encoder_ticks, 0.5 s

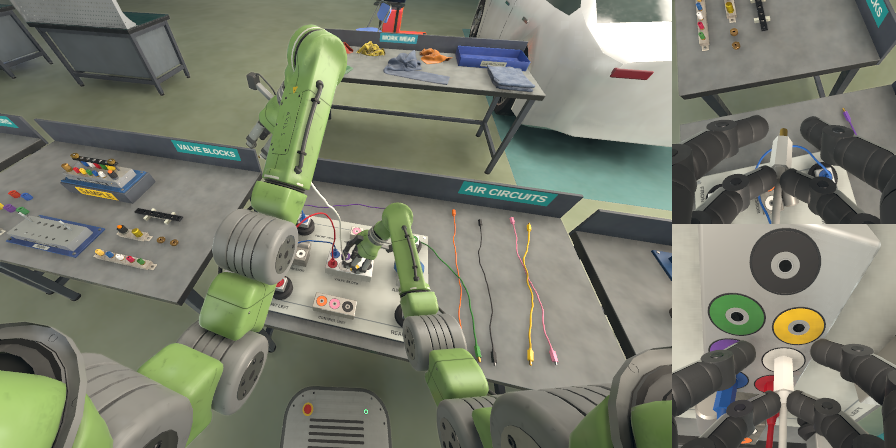R joints -6 3 42 53 70 -120 -134, 530 -29 89, -4 48 -88, -100 -9 0, 34, tips 19 -25 147, 18 25 147, -18 8 146, -18 -10 146. L joints -18 33 76 20 26 -159 -141, 617 190 476, 25 57 -79, 91 -40 0, 19, tips 18 17 147, 18 -18 147, -18 -12 147, -18 5 144. Torso joints 752. Base. Camera 108 3 813, 63 2 -78, 3 -100 0
1979,2087,2529,2653,2844,681,521,34,19,-25,147,18,25,147,-18,8,146,-18,-10,146,1848,2425,2916,2279,2349,234,441,19,18,17,147,18,-18,147,-18,-12,147,-18,5,144,752,0,0,2048

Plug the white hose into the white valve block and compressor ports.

1973,2083,2532,2655,2835,677,529,33,19,-24,147,18,24,147,-18,-10,136,-18,2,142,1848,2421,2923,2278,2351,230,444,19,18,18,147,18,-18,147,-18,2,141,-18,-10,135,752,0,0,2048
